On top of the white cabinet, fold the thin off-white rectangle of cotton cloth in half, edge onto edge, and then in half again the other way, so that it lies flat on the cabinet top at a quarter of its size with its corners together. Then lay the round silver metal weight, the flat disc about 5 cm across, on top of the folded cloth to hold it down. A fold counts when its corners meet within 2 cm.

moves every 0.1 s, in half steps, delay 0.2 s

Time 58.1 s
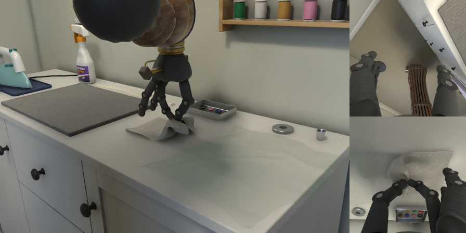C520 R497565436500600500420500559000t500489645i523580644m500507647r477583643e483499352 L328520468500600500600500502126t500576645i523426647m500426647r477426647e330478383

R483502511
R497500503
R503500500
hold
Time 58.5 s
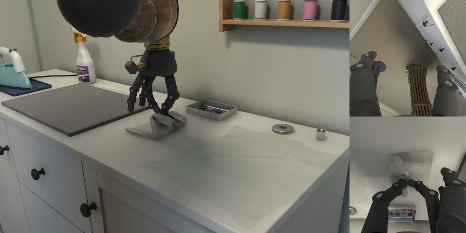C520 R490564442500600500420500559000t500489645i523577645m500507647r477578645e478499357 L328520468500600500600500502126t500576645i523426647m500426647r477426647e330478383

hold
L500498497
hold
R501498499
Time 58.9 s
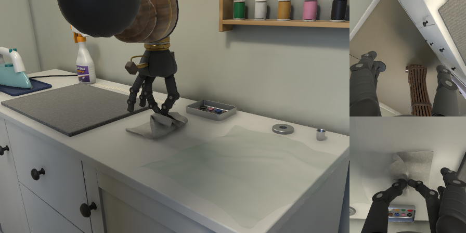C520 R490564442499600500419500559000t500489645i523577645m500507647r477577645e478499357 L328520468500600500600500502126t500576645i523426647m500426647r477426647e330478383

hold
R498502504
R488504514501504499500
R480508519501508499500
